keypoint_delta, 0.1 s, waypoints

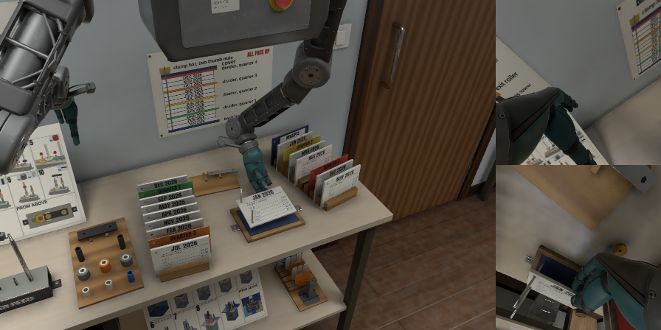R 51 854 983, 39 0 -92, 14 99 6, 10, tips 14 35 124, 23 59 125, 5 60 125, -10 43 56. L -464 620 955, 0 100 0, 39 0 -92, 96, tips 15 12 123, 21 -106 124, 4 -106 125, -13 -107 122. Base. Camera 915, 0 61 79, 100 0 0

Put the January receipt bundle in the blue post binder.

R489486522t500501500i500500500m500500500r500500500 L500500500 B500500500
